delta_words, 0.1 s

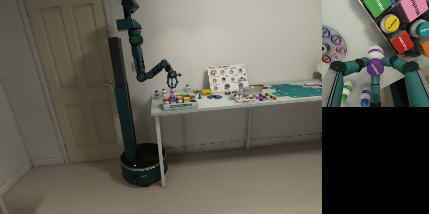R 80 396 1776, 0 100 0, -91 0 -41, 28, tips 0 -23 152, 20 11 152, -19 11 152. Base. Camera 1396, -3 31 95, 100 9 0

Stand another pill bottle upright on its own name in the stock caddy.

R right 45 up 21 near 21 cw 7 close 15t500513494i483490491m516491491 B500500500
